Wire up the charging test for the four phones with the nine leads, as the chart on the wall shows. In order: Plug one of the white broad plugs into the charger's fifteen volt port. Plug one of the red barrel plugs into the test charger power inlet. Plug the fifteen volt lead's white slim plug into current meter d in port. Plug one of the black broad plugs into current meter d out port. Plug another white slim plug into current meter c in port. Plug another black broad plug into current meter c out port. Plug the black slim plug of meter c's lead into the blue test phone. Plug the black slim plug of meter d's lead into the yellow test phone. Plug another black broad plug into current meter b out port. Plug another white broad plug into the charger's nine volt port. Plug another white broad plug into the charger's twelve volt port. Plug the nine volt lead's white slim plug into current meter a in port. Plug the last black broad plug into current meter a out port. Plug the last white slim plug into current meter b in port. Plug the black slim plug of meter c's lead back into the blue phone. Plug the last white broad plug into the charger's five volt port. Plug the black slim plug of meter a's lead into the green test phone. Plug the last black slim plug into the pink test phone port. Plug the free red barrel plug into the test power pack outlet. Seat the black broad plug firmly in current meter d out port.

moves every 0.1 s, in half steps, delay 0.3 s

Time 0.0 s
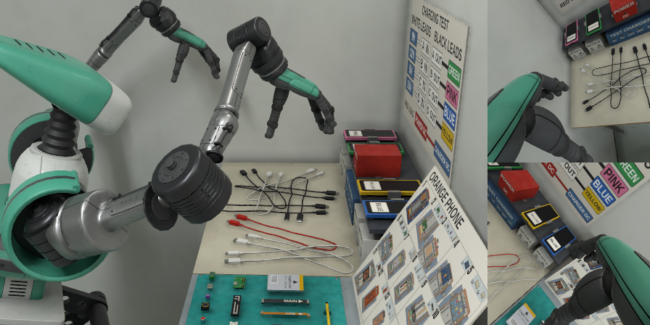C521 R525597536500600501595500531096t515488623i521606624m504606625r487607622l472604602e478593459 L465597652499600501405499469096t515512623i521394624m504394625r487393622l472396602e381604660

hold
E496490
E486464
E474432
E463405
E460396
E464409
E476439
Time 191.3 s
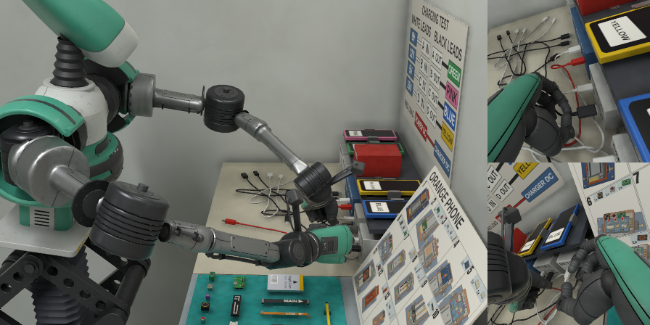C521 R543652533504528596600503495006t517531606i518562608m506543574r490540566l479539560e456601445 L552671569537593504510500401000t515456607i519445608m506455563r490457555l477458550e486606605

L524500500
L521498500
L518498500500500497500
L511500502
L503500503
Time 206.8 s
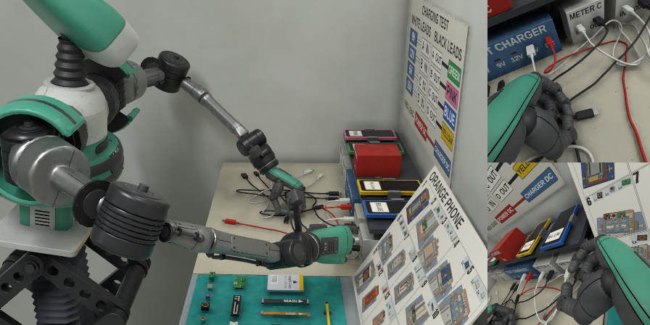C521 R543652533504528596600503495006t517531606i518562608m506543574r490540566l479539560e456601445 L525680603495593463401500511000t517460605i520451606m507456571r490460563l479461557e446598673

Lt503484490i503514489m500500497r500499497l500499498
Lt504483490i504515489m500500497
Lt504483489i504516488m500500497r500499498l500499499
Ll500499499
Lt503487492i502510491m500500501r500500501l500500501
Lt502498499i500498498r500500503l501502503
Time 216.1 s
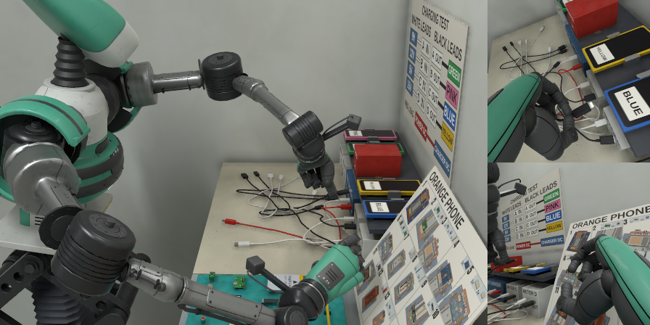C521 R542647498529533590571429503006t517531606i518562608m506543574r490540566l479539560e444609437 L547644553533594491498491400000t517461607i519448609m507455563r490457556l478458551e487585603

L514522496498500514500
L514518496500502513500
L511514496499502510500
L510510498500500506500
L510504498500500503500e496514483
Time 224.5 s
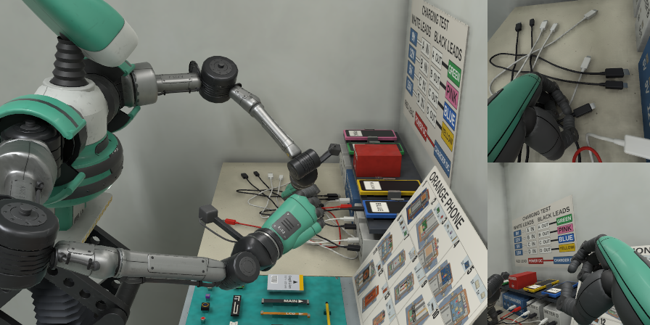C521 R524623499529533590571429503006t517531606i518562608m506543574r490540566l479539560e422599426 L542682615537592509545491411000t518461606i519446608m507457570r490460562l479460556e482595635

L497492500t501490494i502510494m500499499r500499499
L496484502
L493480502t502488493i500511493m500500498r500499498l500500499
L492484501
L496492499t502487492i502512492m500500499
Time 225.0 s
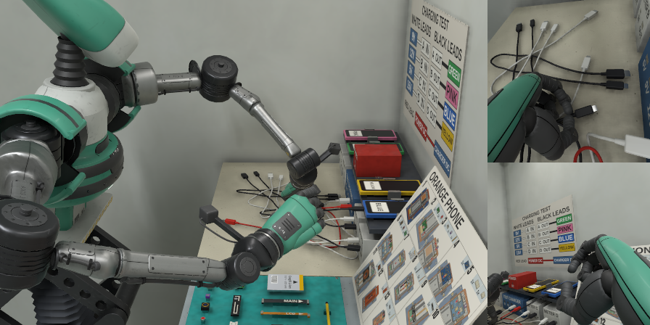C521 R524623499528533590571429503006t517531606i518562608m506543574r490540566l479539560e422599426 L542681615537592509545491411000t517461606i520447608m507456568r490459561l478460555e482595635

hold
Lt502486491i502513491m500499499l501499499
hold
R500508506 L500484500t503485490i502514490r500500499
R504528517497498500500 L500452497500502500500
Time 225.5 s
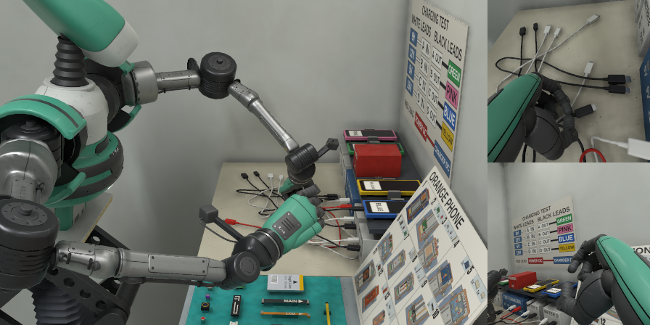C521 R524623499529533590571429503006t517531606i518562608m506543574r490540566l479539560e422599426 L541679615537592509545491411000t517461606i520446608m507456567r490458559l478460554e481593637

R508550528494496500500 L499418489500506500500t503484490i503515490m500500499r499500499l500500499
R512570539493496502500e545514515 L500396476500512500500t503483489i504516489r499499498
R512580544493496502500 L502396454500520500500m500500498
R513578543492494501500 L504412427502532501500t503482488i504517488l500500499
R511568536492496501500 L508428404502542501500i504517487
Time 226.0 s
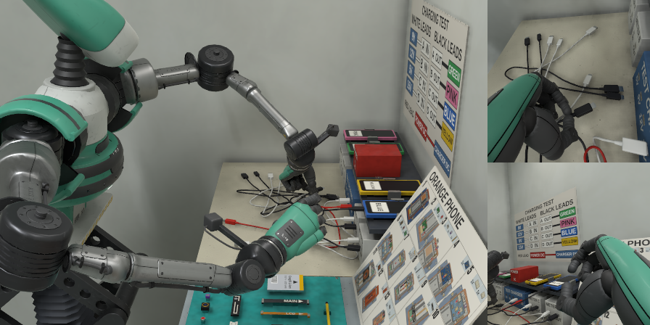C521 R525631504527535590571430506006t517531606i518562608m506543574r490540566l479539560e426601427 L541666613537592508542491410000t517461606i519447608m507455565r490458558l479459553e480588639

R508550528493498502500 L516442395502548501500t503481487i504518486
R503532518496498502500 L522458406500542500500
R501514508 L534476432500530500500t503480486i504519485m500500499r500500499l500499499
L532490462500518500500
L519496484
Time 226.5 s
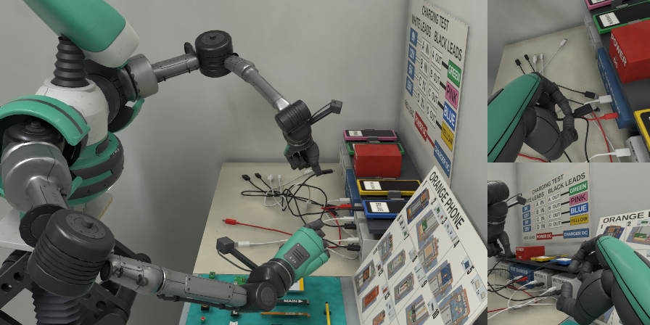C521 R528649513522541588571431514006t517531606i518562608m506543574r490540566l479539560e437606433 L544646591537593495508492401000t517461606i519446608m507455564r490457557l478459552e480578634

hold
hold
hold
hold
L506512500499500504500
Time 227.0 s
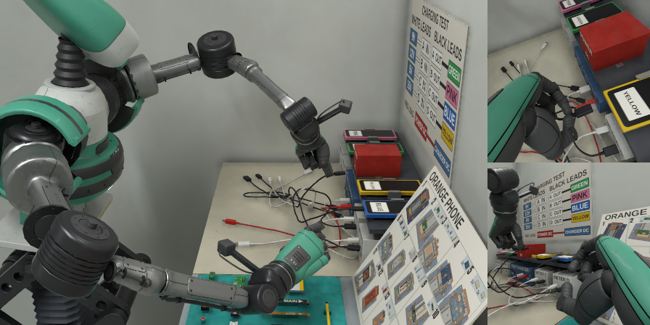C521 R528650514522541588571431514006t517531606i518562608m506543574r490540566l479539560e438607433 L549644583536593491497492400000t517461606i519446609m507455563r490458556l478458551e482577627

L510522498499500510500
L514526496501500511500
L511522496502500510500
L511520496501500508500
L511516499499500507500
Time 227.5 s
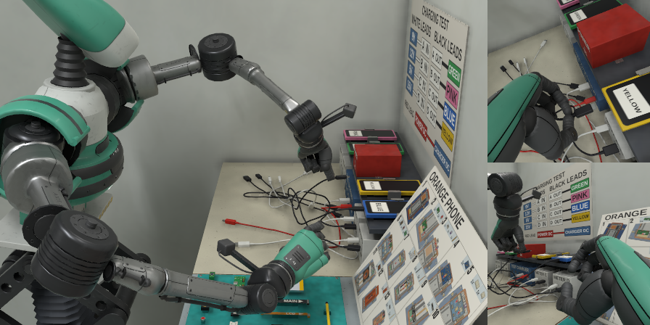C521 R528650514522541588571431514006t517531606i518562608m506543574r490540566l479539560e438607433 L550647583532594491498491400000t517461606i519446609m507455563r490458556l478458551e483579626

L511510499
L510506498500500503500
L510504498
L508502499
L506500500
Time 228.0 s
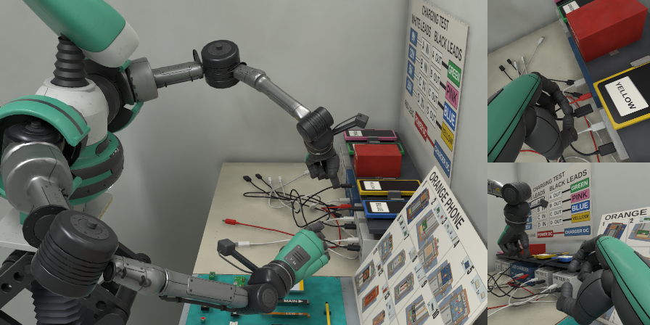C521 R528650514522541588571431514006t517531606i518562608m506543574r490540566l479539560e438607433 L553652582526596492498492400000t517461606i519446609m507455563r490458556l478458551e485582621

L506498500
L506498500
L507498498
L508498499
L510498501
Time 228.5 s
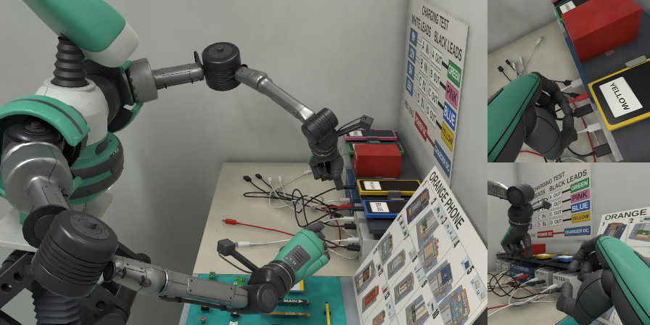C521 R528650514522541588571431514006t517531606i518562608m506543574r490540566l479539560e438607433 L555652582525596492498492400000t517461606i519446609m507455563r490458556l478458551e485583619

Lt504481487i505520484
hold
hold
L506496500500498500500
L506494500
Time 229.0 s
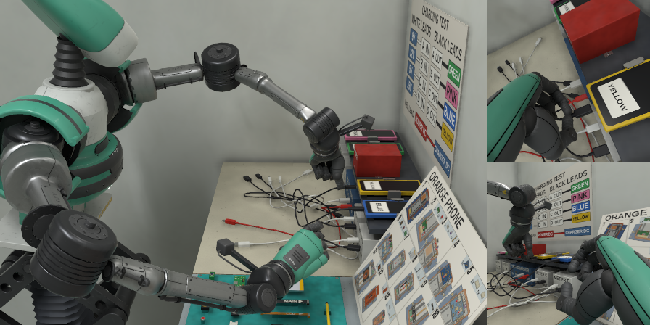C521 R527649514522541588571431514006t517531606i518562608m506543574r490540566l479539560e438607433 L556652582525596492498492400000t516460606i519446609m507455563r490458556l478458551e485584618

L508494499500498500500
L513498500
L516500500t505480486i505520484
L518500500
L518500500
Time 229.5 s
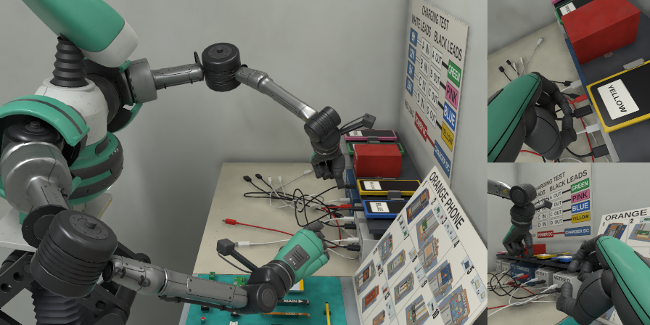C521 R528649514522541588571431514006t517531606i518562608m506543574r490540566l479539560e438607433 L556651582525596492500492400000t516460606i519446609m507455563r490458556l478458551e486583618

L517500499500498500500
hold
L510500501
L502500501
L495498503
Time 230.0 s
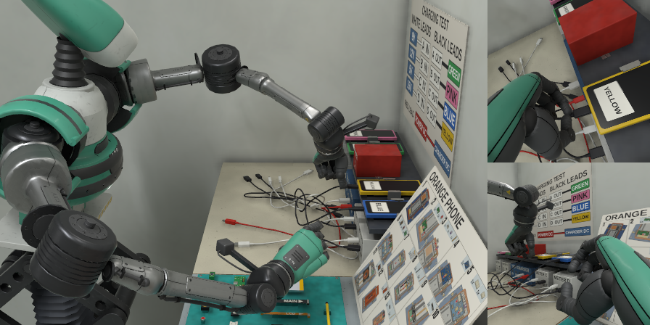C521 R527649514522541588571431514006t517531606i518562608m506543574r490540566l479539560e438607433 L557651582525597493501492400000t514460605i519446610m507455563r490458556l478458551e486584616

L493498502
hold
hold
Li505520484r500499500
Lt504486491i503514488m500500502r500500502l500501501
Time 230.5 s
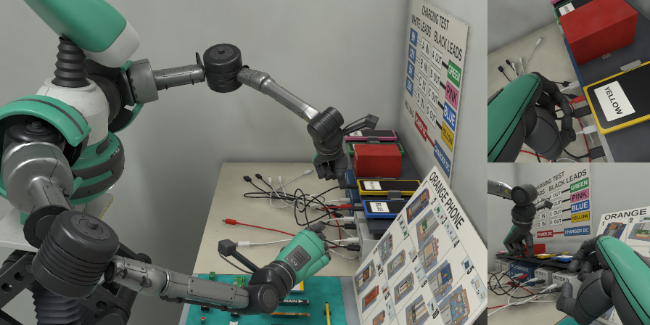C521 R528650514522541588572432514006t517531606i518562608m506543574r490540566l479539560e438607433 L557652582525596492500492400000t515460606i519446609m507455563r490458556l478458551e486584617

Lt503499498i501502495m500501504r500501504l501502505
Lt502507501i499493498m500501509r500501506l501503506
Lt502509501i499491498m499499507r500501504l501502506
Lt501510502i499491501m499499505
Lt500504501i499496501m500500502r500500502
Lt500501500m500500502r500500502l501500502
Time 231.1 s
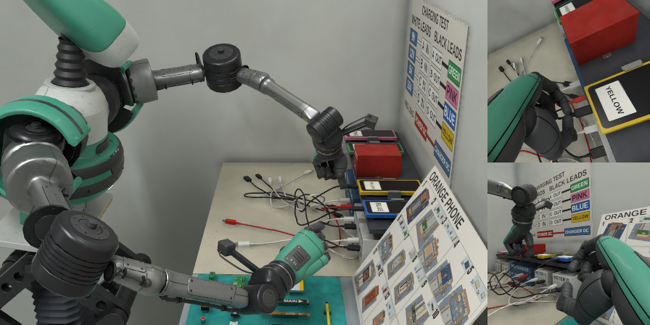C521 R528650514522541588571431514006t517531606i518562608m506543574r490540566l479539560e438607433 L557652582525597492501492400000t517461605i519445607m507456567r490458560l478460555e486584617

Li500501500r500500502
Lm500500502r500500502
L494496500
L477476502m500501501r500501501
L455454506500502497500r500501501e487460536
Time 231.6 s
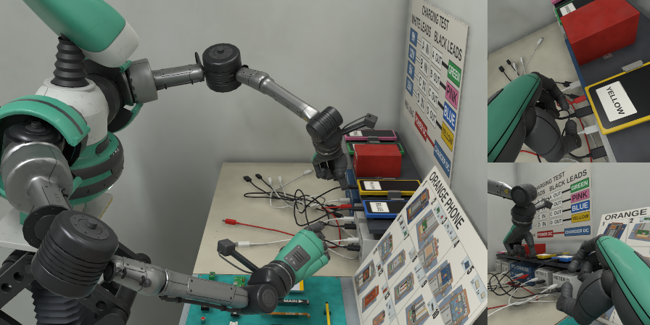C521 R528650514522541588571431514006t517531606i518562608m506543574r490540566l479539560e438607433 L557651582525596492501492400007t518469607i518437608m506456573r490459564l479461559e486584618

L428452523503506490500
L405464540506510481500
L396478561508516472500
L398490576507520467500
L407510587505518475500
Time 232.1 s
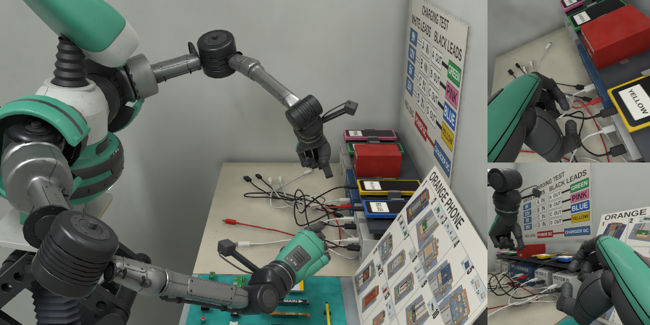C521 R528650514522541588571431514006t517531606i518562608m506543574r490540566l479539560e438607433 L545643585531595493497494400006t518469607i518438608m506457574r490460566l479461560e483577626

L418530593503514484500
L427542595502512494500
L433546590500510500500e404562600
L446540572500508500500e407572578
L459530554500504500500e423560553
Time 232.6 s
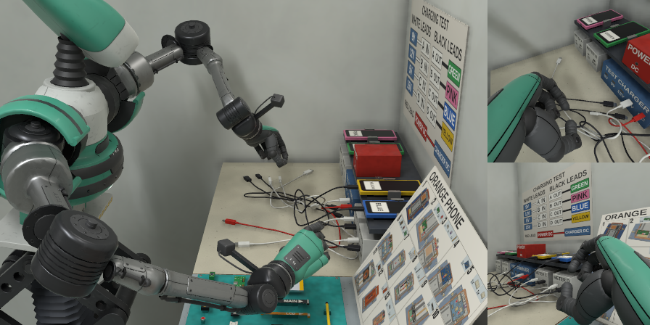C521 R528650514522541588571431514006t517531606i518562608m506543574r490540566l479539560e438607433 L521645606549586490481500402006t518469607i518438608m506457574r490460566l479461560e465575656

L478516529502502501500e455534528
L492504509
L500500500
hold
L500504500500502500500t500498500i500502500
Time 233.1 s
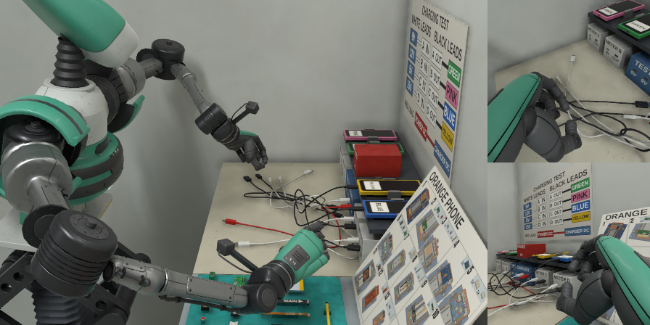C521 R528650514522541588571431514006t517531606i518562608m506543574r490540566l479539560e438607433 L511652621549586487475499403006t518469607i518438608m506457574r490460566l479461560e444589674

L503524497499518504500t500498499i500502499
L508548491495536509500t500499500i500501500e463530516
L515572489494552516500t500498499i500502499e456536518
L519588490497562519500t500496498i501504498m500500497r500500498l500500498e464532511
L520582496501558517500t500500499i500501500m500499500r500500501l500499500
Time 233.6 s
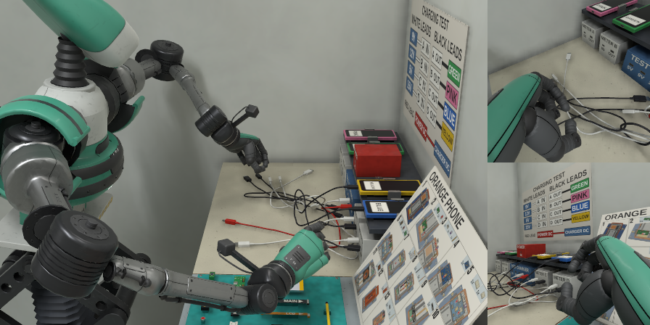C521 R528650514522541588571431514006t517531606i518562608m506543574r490540566l479539560e438607433 L511656620545587483467498406004t518467606i518439607m506457574r490460566l479461560e443590675

L517566501505544512500t500501501i500499501m500500501r500500501
L513536503503524505500m500500502l500500501
L504514501502510501500
hold
hold
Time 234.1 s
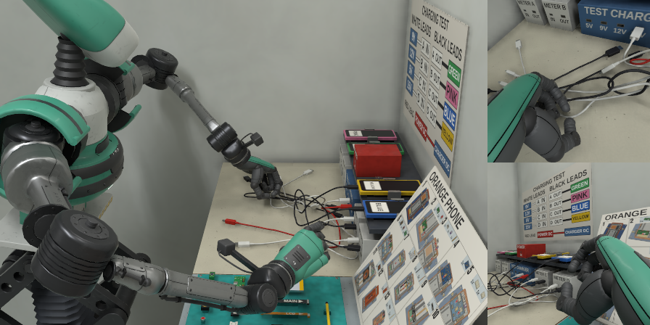C521 R528650514522541588571431514006t517531606i518562608m506543574r490540566l479539560e438607433 L515675618521592468430491430003t518466606i518440607m506457574r490460566l479460560e437597677

L507510504
L512522508
L510524506
L503520503
L500514500
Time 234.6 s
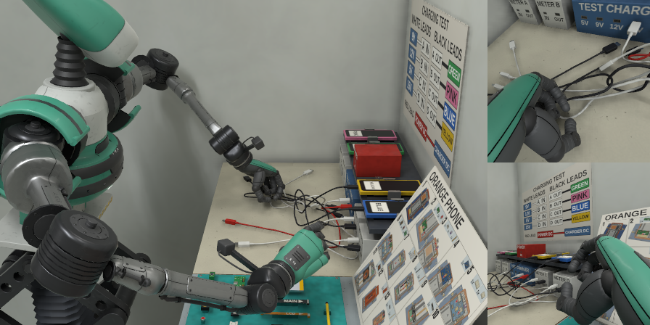C521 R528650514522541588571431514006t517531606i518562608m506543574r490540566l479539560e438607433 L516678618520592468428491431004t518467607i518439608m506457574r490460566l479461560e438597677

L500510500
hold
hold
Lt500497500i500502501
Lt500495500i500504501
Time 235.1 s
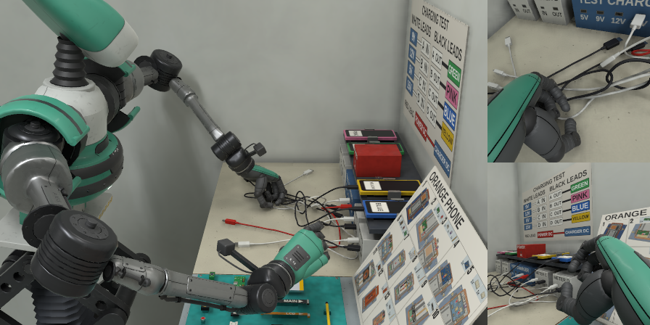C521 R528650514522541588571431514006t517531606i518562608m506543574r490540566l479539560e438607433 L517681619520592468428492431003t518467607i518440607m506457574r490460566l479461560e440598676

hold
Li501505500
Li501506500
Lt500499500
Lt499498500i500506499
Lt499497500i500506498
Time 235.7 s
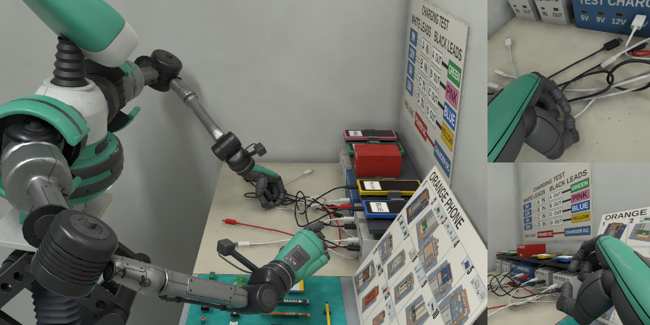C521 R528650514522541588571431514006t517531606i518562608m506543574r490540566l479539560e438607433 L517681619521592468428492431000t518462607i519443608m506457574r490460566l479461560e440598676

Lt500496500
Lt500496500i501505498
Lt500496500
Lt500496500
Lt500495500
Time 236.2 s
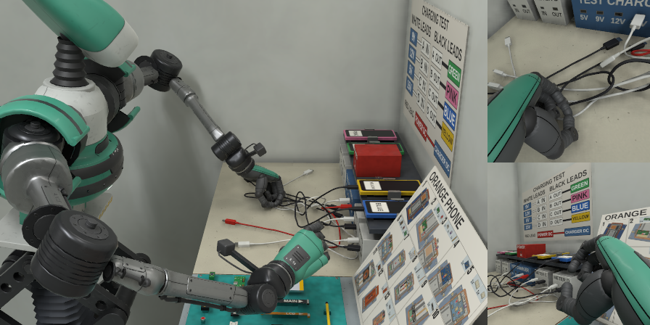C521 R528650514522541588571431514006t517531606i518562608m506543574r490540566l479539560e438607433 L517681618520592468428492431000t518460607i519449608m506457574r490460566l479461560e440598676

Lt500500499i500501499
Lt501497497i501504497m500500499r500500499l500500499
Lt500495496i501506496m500500498r500500498l501500498
L499504502t500497498i500502498
L500500500501500498500t500503500i499495500m500499500r500500499l501500500
L500502500506500492500t500506501i499490501m500500502r500500501l500500501
L500502497512500486500t500506501i499490501
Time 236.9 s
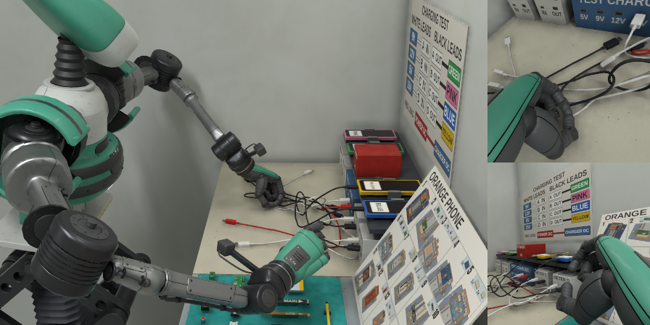C521 R528650514522541588571431514006t517531606i518562608m506543574r490540566l479539560e438607433 L517681619520592468428492431000t518460606i519450607m506457573r490460565l479461558e440598676

L500502497509500489500i499491502l500500501
L501504498i499494501
L500506500501498498500i499496501
L500510500t500502501
hold
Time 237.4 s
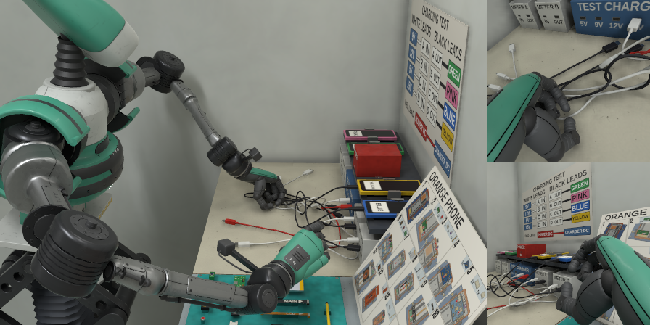C521 R528650514522541588571431514006t517531606i518562608m506543574r490540566l479539560e438607433 L517682618527593473428501431002t518465606i518439608m506457575r490460566l479461559e442599675

Lt500501501
Lt500498500i500502499m500500499r500500499l500500499
Lt501495499i501505498m500500497r500500497l500500497
Lt500493498i501507497l501500497
Lm500500497r500500497
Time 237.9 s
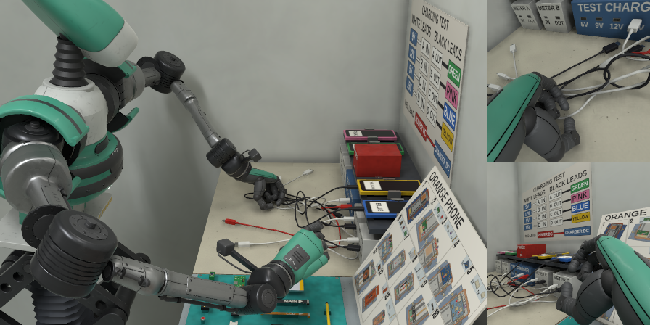C521 R528650514522541588571431514006t517531606i518562608m506543574r490540566l479539560e438607433 L517682618528592474428502431003t518465605i518438607m506457575r490460566l479461559e442599675

Lt500497499m500500497r500500497l501499498
Lt500498500m500500497l501500498
Lt500498500i500503500m500500497r500500497l500500498
Lt500498500i501504500m500500497r500500497l500500498
Lt500497500m500500497l500500498
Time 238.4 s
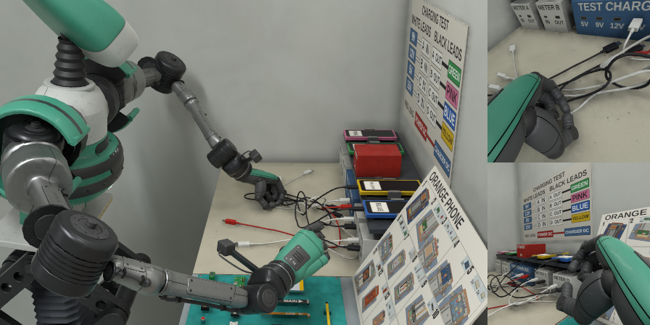C521 R528650514522541588571431514006t517531606i518562608m506543574r490540566l479539560e438607433 L517682619528593474428502430000t519459603i519443605m507457570r490460562l479460556e443599675

Lt500497499i501504499m500500497r500499497l500499498
L500500500500500500500t499496499i500504499m500500497l500499498
Li500505499
Lt500496498m500499498r500499498l500499499
Lt500495498i501505498
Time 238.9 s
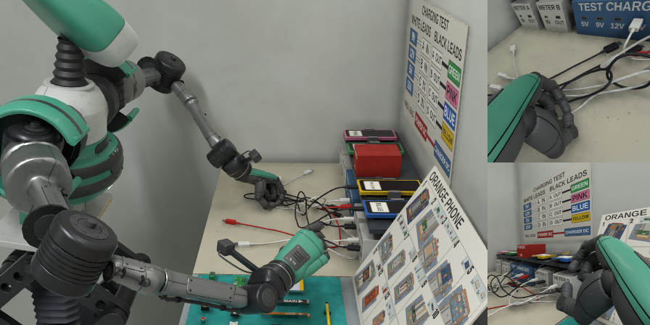C521 R528650514522541588571431514006t517531606i518562608m506543574r490540566l479539560e438607433 L517682619528593474428502430000t519458604i519444606m507457565r490459558l479460553e443599675

Ll500499499
Li501505498m500499499r499499499
L490498505
L478492510500500503500
L469488515500498503500r500499500
L467488517499494502500t500497499i501503499
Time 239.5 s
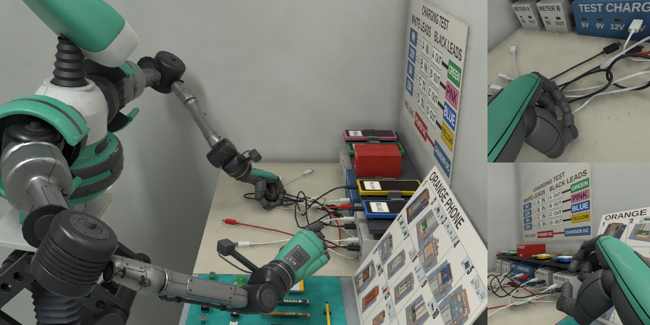C521 R528650514522541588571431514006t517531606i518562608m506543574r490540566l479539560e438607433 L517682619528593474428503430000t519458605i519445607m507455563r490458556l478458551e442599675

L478494513t499498499i500502499m500500501l500500501
L492498506m500500502r500500501
Lm500501502
Lr500501501l501501501
Lr500501501
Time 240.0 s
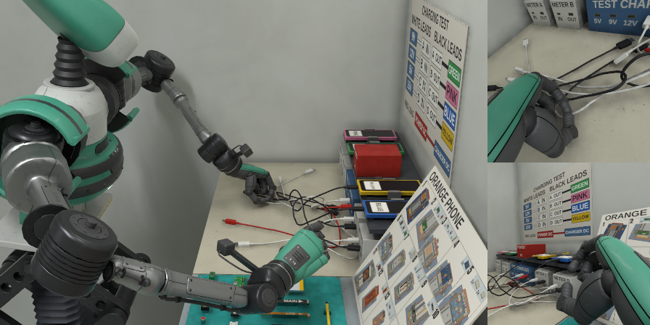C521 R528649514522541588571431514006t517531606i518562608m506543574r490540566l479539560e438607433 L511680622528593475430501428000t519458605i519445607m507455563r490457556l478458551e435599678

Lm500500501
L493498505e499490502
L485498511500498500500e495482503
L481496516500496500500e485488505
L480496517500494500500
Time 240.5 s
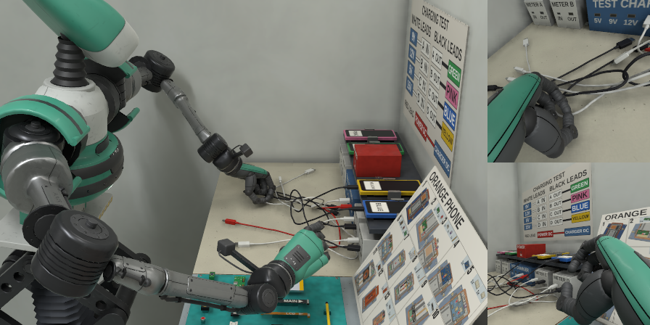C521 R528650514522541588571431514006t517531606i518562608m506543574r490540566l479539560e438607433 L511680622527593475430501429000t518458605i519445607m507456565r490458558l478459552e434599678

L484496515500496503500
hold
L499500502500500500500
hold
hold
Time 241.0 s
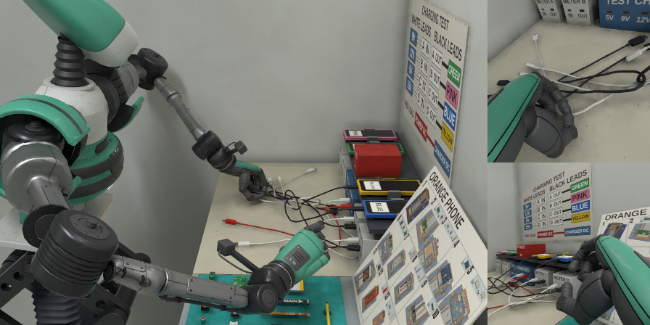C521 R528650514522541588571431514006t517531606i518562608m506543574r490540566l479539560e438607433 L506679626527593476432501426000t518458605i519445607m507456565r490458558l478459552e429597679

hold
hold
hold
hold
hold
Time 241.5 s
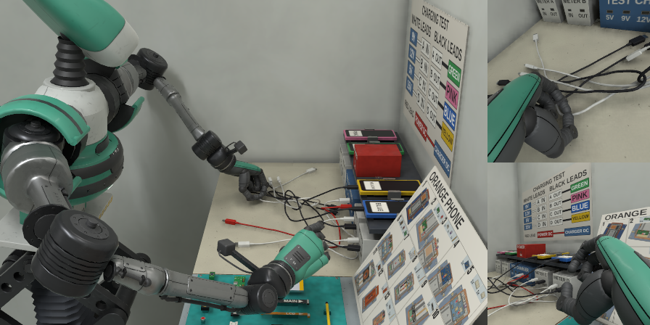C521 R528650514522541588571431514006t517531606i518562608m506543574r490540566l479539560e438607433 L506679626528593476432501426000t518458605i519445607m507456565r490458558l478459552e429597679

hold
hold
hold
hold
hold
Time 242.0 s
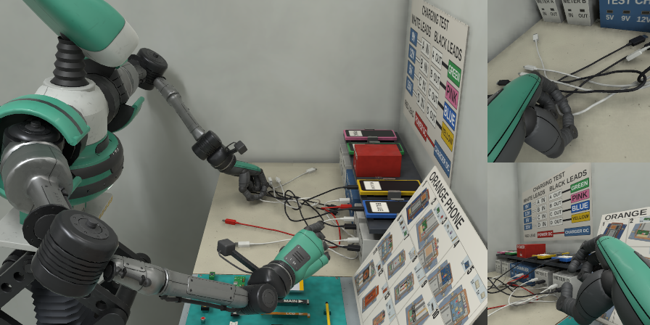C521 R528650514522541588571431514006t517531606i518562608m506543574r490540566l479539560e438607433 L506679626528593476432501426000t518458605i519445607m507456565r490458558l478459552e429597679

hold
hold
hold
L496498502499490502500
L493498505495482503500
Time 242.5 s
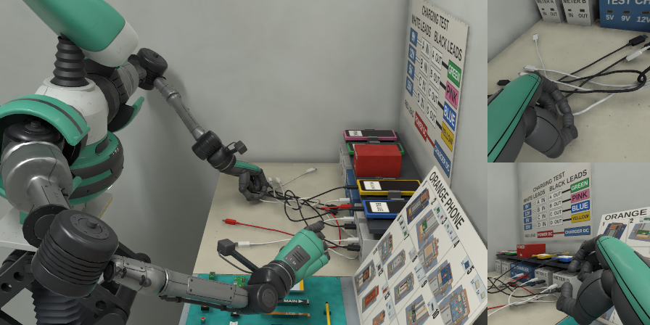C521 R528650514522541588571431514006t517531606i518562608m506543574r490540566l479539560e438607433 L506679626528593476432501426000t518458605i519445607m507456565r490458558l478459552e429597679

L492498506493478505500
L490498505493478505500
L490498505495478503500e503504497
L491498508495478503500
L484498513495476503500
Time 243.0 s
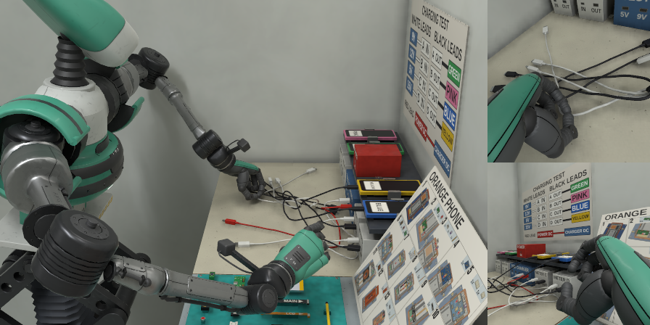C521 R528650514522541588571431514006t517531606i518562608m506543574r490540566l479539560e438607433 L505679627528593476442496418000t518458605i519445607m507456565r490458558l478459552e430597679

L480496517496478502500
L474500525499478502500
L471500531502476501500
L469500534502476501500
L467498532500478503500
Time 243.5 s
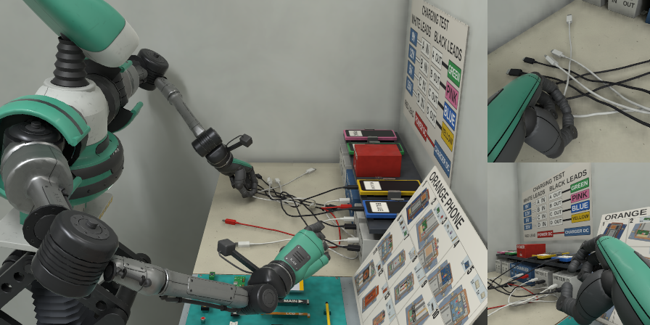C521 R528650514522541588571431514006t517531606i518562608m506543574r490540566l479539560e438607433 L501678630531592478460491409000t518458605i519445607m507456565r490458558l478459552e430598679

L467498532500478503500e472500505
L469500534502476501500e478498505
L469500534502476501500e478496505
L469500534499478502500e472496505
L470498532499478502500e472496502
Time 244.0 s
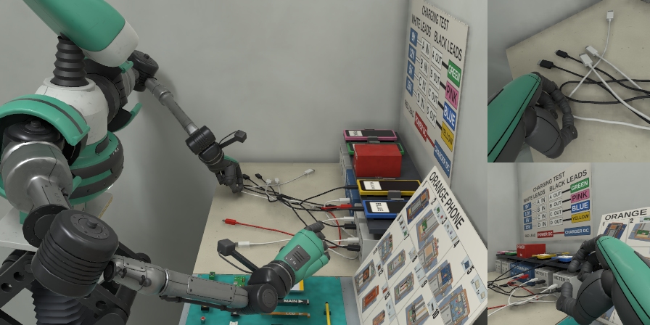C521 R528649514522541588571431514006t517531606i518562608m506543574r490540566l479539560e438607433 L493678639533593485481491402000t518458605i519445607m507456565r490458558l478459552e422599680

L471500528500480503500
L483498517502488501500
hold
hold
hold
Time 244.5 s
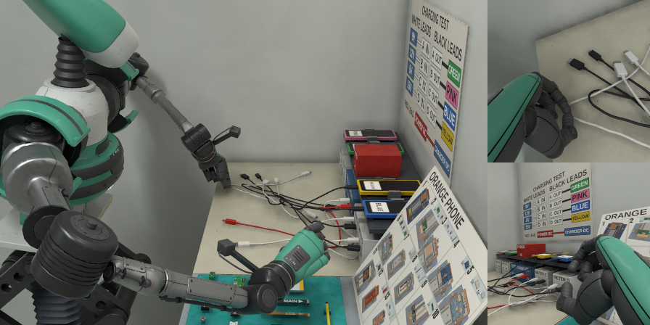C521 R528650514522541588571431514006t517531606i518562608m506543574r490540566l479539560e438607433 L485678648534594492501491400000t517458606i519445607m507456565r490458558l478459552e415598681

L500500500
hold
hold
hold
hold
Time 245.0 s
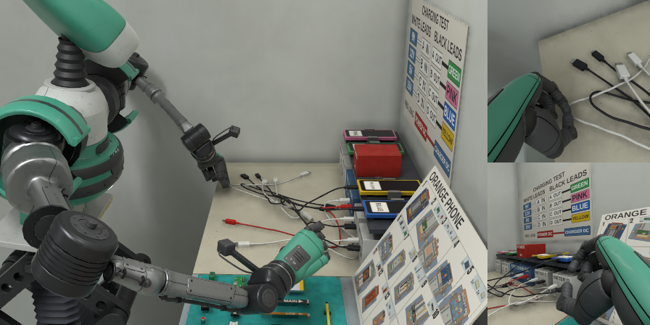C521 R528650514522541588571431514006t517531606i518562608m506543574r490540566l479539560e438607433 L485678648534594493501492400000t517458606i519445607m507456565r490458558l478459552e415597681

L500508500
L500516500
L499512502
hold
hold
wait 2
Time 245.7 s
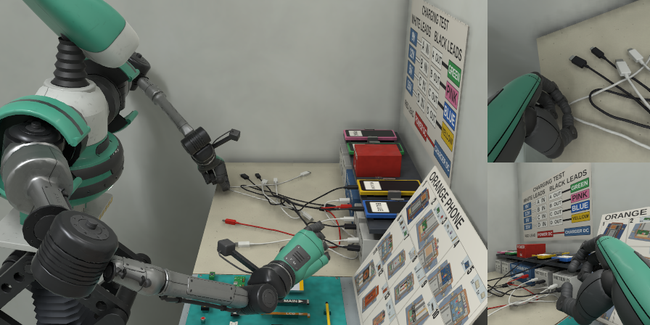C521 R528650514522541588571431514006t517531606i518562608m506543574r490540566l479539560e438607433 L485680648534594492501492400000t517458606i519445607m507456565r490458558l478459552e416598681

Ll500500501
Lt500500499i500501499m500500502r500500502
Lt500505500i499497500m500501505r500503503l501502503
Lt500508501i499495500r500502506l500501504
Lt500508501i499495501r500500504l500501503
Lt500505501m500500502r500500504l500500502
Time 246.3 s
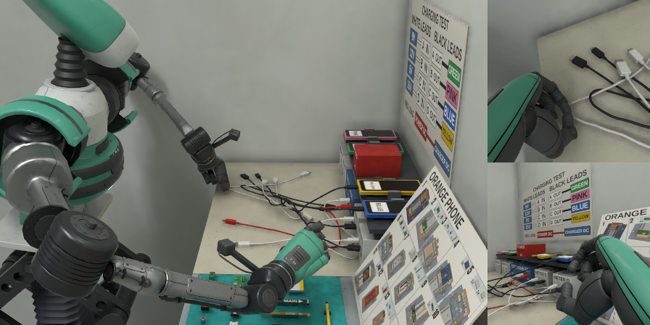C521 R528650514522541588571431514006t517531606i518562608m506543574r490540566l479539560e438607433 L485680648534594492501492400000t517458605i519445607m507456565r490458558l478459553e416598681

Lm500500502l501500502
Lm500500502r500500502
L503496497m500500502r500500502l500500502
L513480488501508498500m500500502l500500502
L528466474503518497500m500500502
